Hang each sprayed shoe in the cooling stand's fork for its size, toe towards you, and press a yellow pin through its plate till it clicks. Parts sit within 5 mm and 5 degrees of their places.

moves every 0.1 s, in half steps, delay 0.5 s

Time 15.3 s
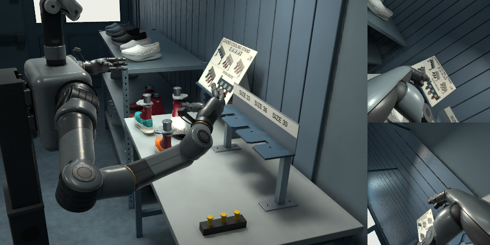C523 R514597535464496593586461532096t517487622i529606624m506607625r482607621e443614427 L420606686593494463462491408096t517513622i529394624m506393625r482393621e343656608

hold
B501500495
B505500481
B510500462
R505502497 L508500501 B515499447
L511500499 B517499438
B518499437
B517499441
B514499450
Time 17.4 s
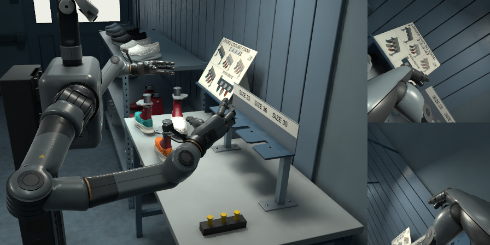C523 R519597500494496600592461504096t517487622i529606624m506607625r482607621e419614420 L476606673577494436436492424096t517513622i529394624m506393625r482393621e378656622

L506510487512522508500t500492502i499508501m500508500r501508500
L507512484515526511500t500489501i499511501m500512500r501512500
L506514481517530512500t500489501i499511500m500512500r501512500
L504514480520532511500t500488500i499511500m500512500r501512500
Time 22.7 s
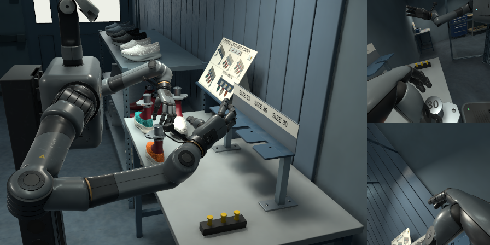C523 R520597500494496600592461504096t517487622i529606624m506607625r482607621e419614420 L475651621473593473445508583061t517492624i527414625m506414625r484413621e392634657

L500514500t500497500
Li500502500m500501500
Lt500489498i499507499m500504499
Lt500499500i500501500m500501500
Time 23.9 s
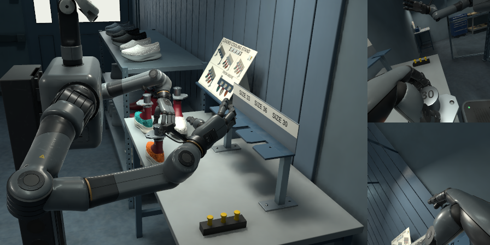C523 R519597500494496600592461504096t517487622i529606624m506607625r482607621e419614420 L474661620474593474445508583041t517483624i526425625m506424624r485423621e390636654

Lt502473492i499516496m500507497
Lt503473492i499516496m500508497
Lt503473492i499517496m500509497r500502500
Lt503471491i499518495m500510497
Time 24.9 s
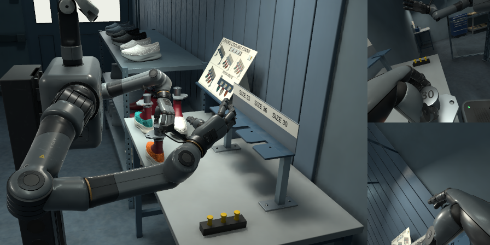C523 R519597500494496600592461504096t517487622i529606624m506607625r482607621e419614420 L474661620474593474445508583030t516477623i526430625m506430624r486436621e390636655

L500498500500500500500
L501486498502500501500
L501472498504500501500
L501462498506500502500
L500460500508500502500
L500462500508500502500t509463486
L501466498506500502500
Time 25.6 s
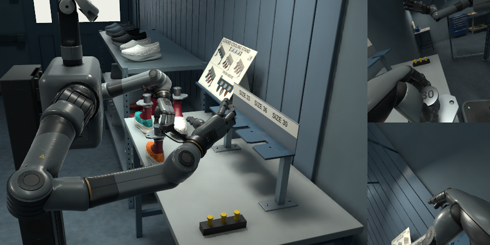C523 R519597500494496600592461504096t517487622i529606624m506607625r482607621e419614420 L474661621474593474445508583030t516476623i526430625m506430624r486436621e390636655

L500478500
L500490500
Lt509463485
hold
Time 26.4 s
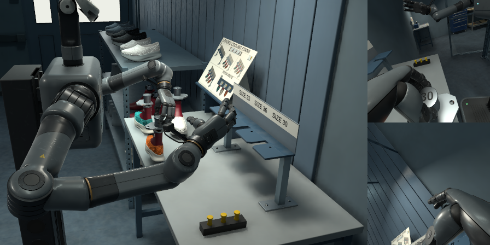C523 R520597500494496600592461504096t517487622i529606624m506607625r482607621e419614420 L475651620472594479445502583030t514477623i526431624m506430625r486436621e393633658

R501542504470512496500t500512500i499489500m500488500r501488500 L565482450504468499500
R503546505467514498500t500512500i499488500m500488500r501488500 L573482444505464497500
R504548508467514498500t500511500i499488500m500488500r501488500 L576482441505464497500
R503548509465514499500t500511500i499488500m500488500r501488500 L577482439503462497500
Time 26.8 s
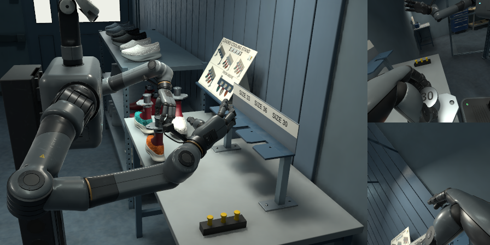C523 R520598501495498600592461504096t517490623i529602625m506603625r482603621e419614419 L476651620472594478443502582030t515477623i526431624m506430625r486436621e394633658

R503550509465514499500t500510500i499489500m500488500r501489500 L578482441503462497500
R502554507466514500500t500510500i500495500m500495500r500495500 L582484442505462497500
R501556509466514502500t500498500i500499500r500496500 L584484443504462499500e583514477
R503558509466514502500t500507499i499494499m500497499 L581486444503462499500e582516468
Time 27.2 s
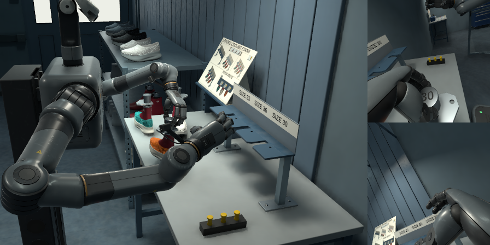C523 R521608502504519598591460504065t517505624i527587625m506588625r484587621e416610419 L489649609478594475426500567030t516477623i526431624m506430624r486436621e402633659

R503564509466514502500t500501500i500498500m500498500 L578486448503462499500
R503568509465516503500t500507499i500496500m500498500 L569488451503462499500
R503574511465516503500t501518496i499491498m500494499 L559488454503462499500
R503582511465514503500t500501500i500501500m500499500 L550490457501462498500
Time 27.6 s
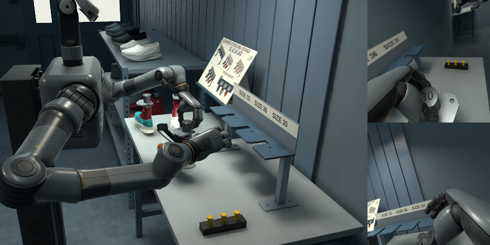C523 R522620504514544589592461505039t517518624i526574625m506574625r485574621e416605418 L508647596486595472410500544030t517477623i526431624m506430624r486436621e418634658

R503588511467514504500m500501500e551506500 L543490459501462498500
R503594511468514507500t499491502e556518503 L536490461500464500500
R505600510470512507500e553540511 L531488462500464500500
R504602508473512506500e543556516 L529488461502462501500
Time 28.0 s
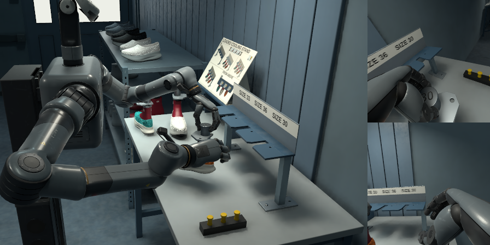C523 R523635505522566572593464505034t517521623i526571625m506572624r485572621e419602417 L525645585495595471401500517030t517477623i526431624m506430624r486436621e435636650

R500602506477510505500t500499500 L529488461502462501500
R498592506482506505500 L531486462500464500500
R498576506486504504500 L535486463500466500500
R499556504491504503500 L535488469500468500500
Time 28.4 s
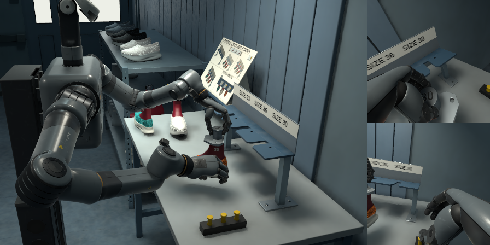C523 R524656507526582550595468503032t517523623i526571625m506572624r485572621e430606417 L535644576504595470401500488030t517477623i526431624m506430624r486436621e447638641

R499538502494504500500 L535490478500472500500
R497518501 L533492488500482500500
R496504501500500500500 L527492494500490500500
L515492501
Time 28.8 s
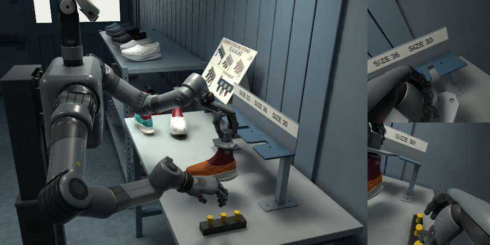C523 R525678508526591533596472502033t517522624i526572625m506572624r485572621e436620422 L543643568512596473408500461029t517477623i526431624m506430624r486436621e457637630

hold
hold
L496494501497500501500
hold
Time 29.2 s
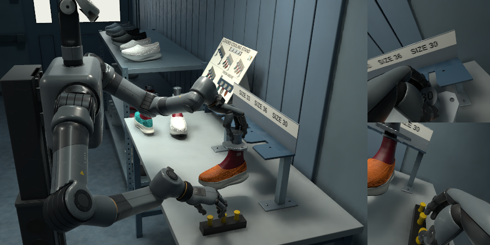C523 R525688509526593528596473501034t517522624i526572625m506572624r485572621e436628426 L552642563517596476418501443029t517477623i526431624m506430624r486436621e465634619

hold
Re507494498
L496492501
hold
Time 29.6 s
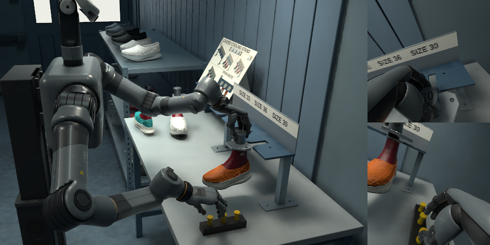C523 R525688509525593528596473501034t517522624i526572625m506572624r485572621e436627426 L554642563518596477419501442029t517477623i526431624m506430624r486436621e466633618

R497498501
hold
L496494499497500501500
L501496503499502504500
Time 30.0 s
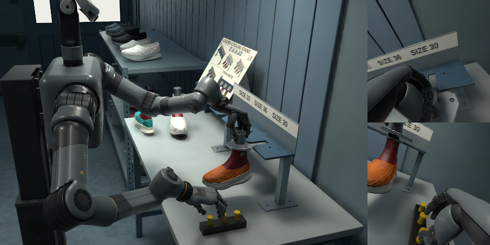C523 R525688509525593528596473501034t517522624i526572625m506572624r485572621e437627425 L554642563518595476419501441029t517477623i526431624m506430624r486436621e466634618

L509496505500508506500
L518496510502512507500
L523498512502512507500
L523498512501508504500
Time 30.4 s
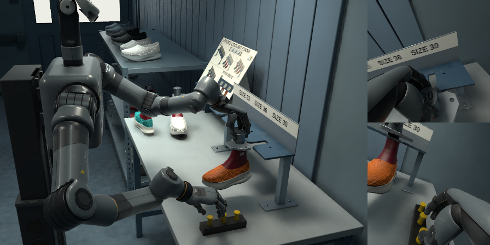C523 R525688509525593528596473501034t517522624i526572625m506572624r485572621e437627425 L554642563518595476419501441029t517477623i526431624m506430624r486436621e466634618

L524496510
L526496511
L530496510
L534496511e511480497
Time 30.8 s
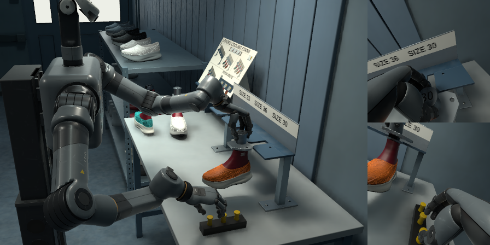C523 R525688509525593528596473501034t517522624i526572625m506572624r485572621e437627425 L556642564514596476416499446029t517477623i526431624m506430624r486436621e467632618

L537496514501500498500e511480499
L539494515502500494500e509484497
L538494512501500492500e508488496
L534496511501500492500e507488498
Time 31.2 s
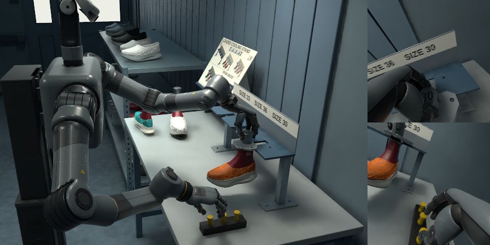C523 R525688509525593528596473501034t517522624i526572625m506572624r485572621e437627425 L562643566512596476414498449029t517477623i526431624m506430624r486436621e469630618

L530494512502500492500
L528494511502500494500
L527496509
L520494509501500496500
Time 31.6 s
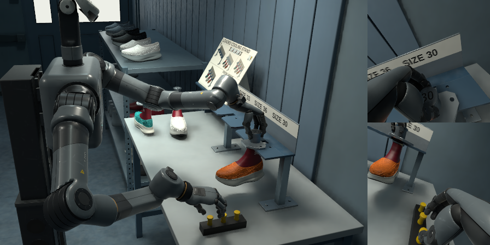C523 R525688509525593528596473501034t517522624i526572625m506572624r485572621e437627425 L570643569514596477414500449029t518477623i526431624m506431624r486436621e472626617

hold
hold
hold
L503500503501498496500t503471491i499515496m500508497
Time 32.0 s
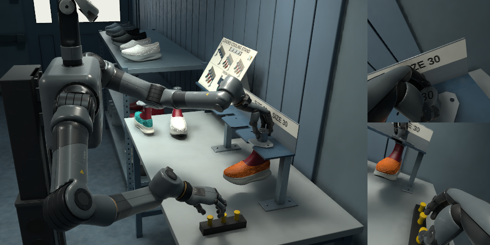C523 R525687509526593528596473501034t517522624i526572625m506572624r485572621e437627425 L577643571518596478414504449029t519476623i526430625m506431624r486436621e473623616

Lt501490498i500505499m500503499
Lt500501500i500499500m500499500r500499500
L503500503t500501500i500499500m500499500r500498500
Lt500501500i500498500m500498500r500497500
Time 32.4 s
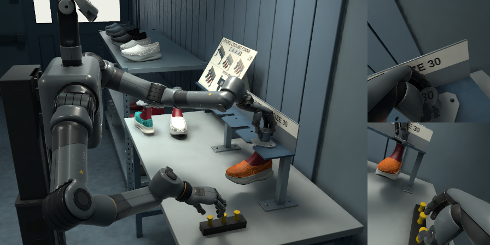C523 R525687508526593528596473501034t517522624i526572625m506572624r485572621e437627425 L579643571518596478414505450029t519477623i526431625m506431624r486436621e474622615

L497500501i500497500m500497500r500497500
L494492500t501503499i501494500m500494500r499493500
L492480499t500508499i501490500m500489500r499488500
L492460498t499509500i501488500m500489500r499488500
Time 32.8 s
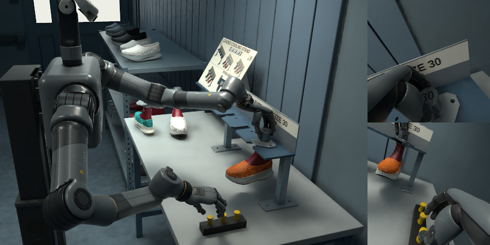C523 R525687509526593528596473501034t517522624i526572625m506572624r485572621e437627425 L579643571520596479414506449032t518479624i526431625m506431625r486435621e474623615

L487446502500498500500i501490500m500493500r499490500
L465456529498492499500t499502501i500497500
L442474557498486499500i500501500
L433488577498480499500t500499500e461528561
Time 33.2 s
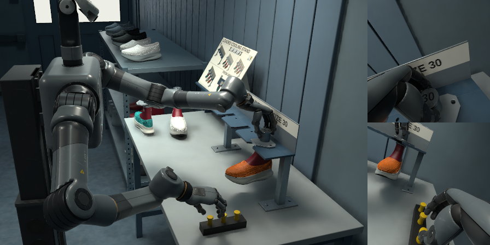C523 R525688509525593528596473501034t517522624i526572625m506572624r485572621e437627425 L579642572520596479414507449038t518482624i526427625m506427625r485431621e474623615

L434492588498478499500
L437496589498478499500
L441496586498478499500
L444498589500478500500
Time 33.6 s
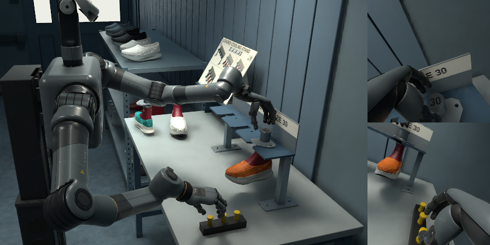C523 R525688508525593528596473501034t517522624i526572625m506572624r485572621e437627425 L575633574521595479416507447058t517491624i527415625m506417625r484418621e473622618

L445498591500478500500
L446500594498478499500e447512546
L448502597498478499500e445508545
L449502597500478500500e445510539
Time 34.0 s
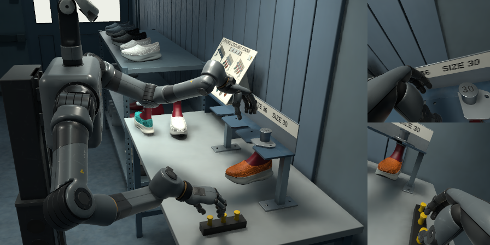C523 R525687509525593528596473501034t517522624i526572625m506572624r485572621e437627425 L561630592526595481425508434056t517490624i527417625m506417625r484417621e464628631

L451502593500478500500t500503500i500498500m500497500r500497500e447510533
L452502596498476499500e445508533
L455502595498476499500i500498500e446506529
L455504595501478498500e446504524
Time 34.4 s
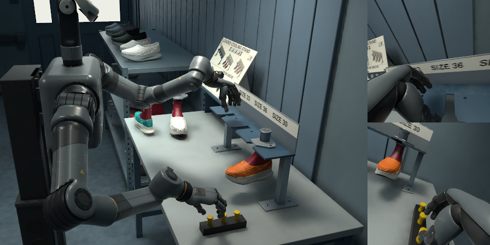C523 R525687509525593528596473501034t517522624i526572625m506572624r485572621e437626425 L549629612531594485437508422056t517490624i527417625m506417625r484417621e452633641

L454504596501478498500e446502523
L456504597501476498500e450502519
L456506597500476500500e453500516
L458506596500478500500e453500514
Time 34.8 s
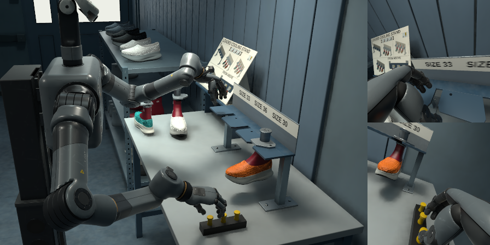C523 R525688509525593528596473501034t517522624i526572625m506572624r485572621e437627425 L538630633534594490452508413060t517491624i527415625m506415625r484415621e440635649

L458506596501478498500e456500511
L458508598501476498500e459500510
L458508596501476498500e464498507
L458510596501476498500e468498507
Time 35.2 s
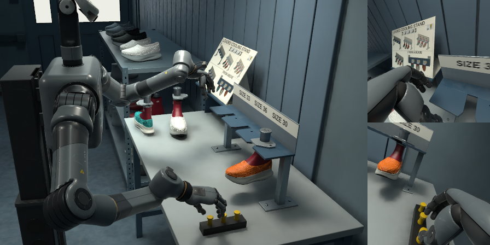C523 R525687509525593528596473501034t517522624i526572625m506572624r485572621e437627425 L527630655537593496468508406061t517492624i527415625m506414625r484414621e428636654

L458510596501476498500e471498505
L460510596501476498500e475496505
L460512596501476498500e480494504
L460514596501476496500e484496503
